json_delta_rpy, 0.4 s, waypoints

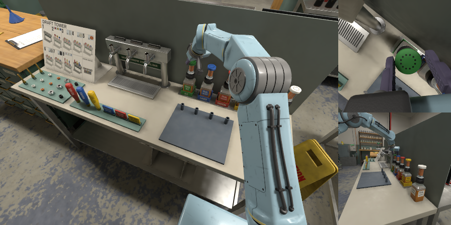R 679 412 1030, 34 40 -85, 76 -65 0, 47. Base. Camera 10 216 1471, 59 26 -77, 41 -91 0

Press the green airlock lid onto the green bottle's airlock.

{"arm": {"position": {"x": -3.2, "y": -2.4, "z": 7.1}, "rotation": {"roll": 0.1, "pitch": 0.3, "yaw": 0.0}, "grip": 0.75}}
